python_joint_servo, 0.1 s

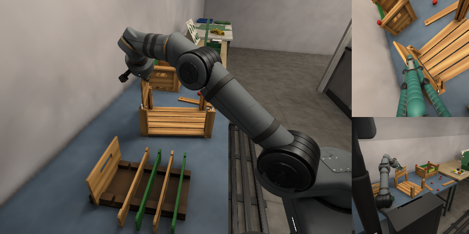R joints -18 44 53 41 -61 69 47, 701 -372 1027, 18 -72 -67, -97 -22 -3, 13. Torso joints 682. Base. Camera 395 383 1361, 17 -81 -56, -97 -23 3
arm.servo_j([-0.317, 0.762, 0.920, 0.718, -1.061, 1.204, 0.818])
arm.gripper.move(0.013)
torso.move(0.682)
base.move(0.000, 0.000, 0.000)

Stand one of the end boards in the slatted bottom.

arm.servo_j([-0.344, 0.794, 0.939, 0.730, -1.061, 1.172, 0.848])
arm.gripper.move(0.000)
